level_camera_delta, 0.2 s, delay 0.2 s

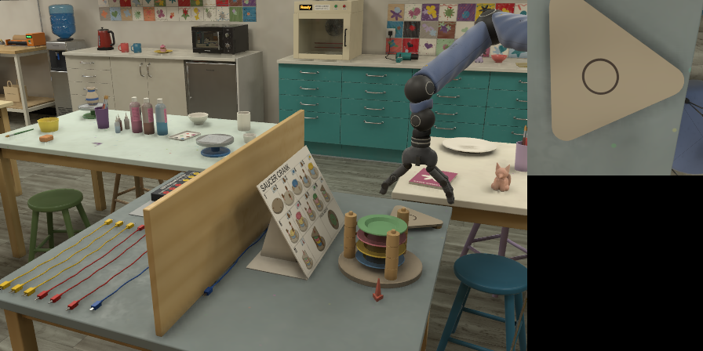R 498 675 1659, 0 100 -1, 93 0 -38, 152, tips 0 -110 164, 15 108 166, -15 109 166. Base. Camera 786, -1 34 94, 100 2 0

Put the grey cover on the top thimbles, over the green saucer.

R508522513501502501499t500501500i500500500m500500500 B500500500
